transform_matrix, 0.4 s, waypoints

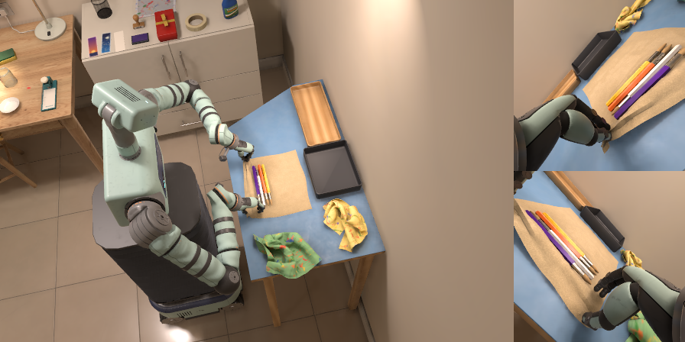R 359 -85 26, 3 1 -100, 100 -1 3, 37, tips 12 15 104, 18 64 106, 3 64 105. L 382 139 43, -8 0 -100, -100 1 8, 0, tips 13 -32 105, 18 -41 105, 3 -37 104. Base. Camera 356 -901 1616, 3 53 -85, 98 -20 -9
right matrix: 0.010 1.000 0.025 0.359 1.000 -0.010 0.005 -0.085 0.006 0.025 -1.000 0.026; gripper: 0.037; thumb: 0.012 0.015 0.104; index: 0.018 0.064 0.106; middle: 0.003 0.064 0.105
left matrix: -0.007 -0.997 -0.076 0.382 -1.000 0.007 0.003 0.139 -0.003 0.076 -0.997 0.043; gripper: 0.000; thumb: 0.013 -0.032 0.105; index: 0.018 -0.041 0.105; middle: 0.003 -0.037 0.104
base: 0.000 0.000 0.000

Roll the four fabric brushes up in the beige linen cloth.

right matrix: 0.010 1.000 0.024 0.359 1.000 -0.010 0.006 -0.085 0.007 0.024 -1.000 0.012; gripper: 0.035; thumb: 0.013 0.015 0.105; index: 0.018 0.063 0.106; middle: 0.004 0.063 0.105
left thumb: 0.016 -0.063 0.090; index: 0.015 -0.022 0.096; middle: 0.004 -0.030 0.100
